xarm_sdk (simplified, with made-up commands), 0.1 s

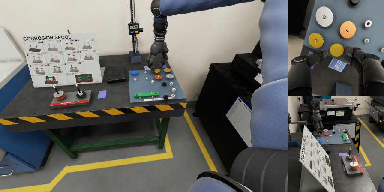R 831 -420 56, 0 0 -100, -12 99 0, 50, tips 0 -37 177, 15 36 178, -15 36 178. Base. Camera 132 -37 530, 67 -27 -69, -38 -93 0
arm.set_servo_cartesian([831.4, -419.5, 55.7, 179.8, 0.1, -172.9])
arm.set_gripper_position(282)
arm.move_thumb(0.0, -37.1, 176.7)
arm.move_index(15.2, 35.8, 178.1)
arm.move_middle(-15.2, 36.0, 178.2)
base.move(0.0, 0.0, 0.0)

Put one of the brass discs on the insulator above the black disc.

arm.set_servo_cartesian([831.6, -420.1, 51.0, 179.8, 0.1, -173.0])
arm.set_gripper_position(281)
arm.move_index(15.2, 36.0, 178.1)
arm.move_middle(-15.2, 36.2, 178.2)
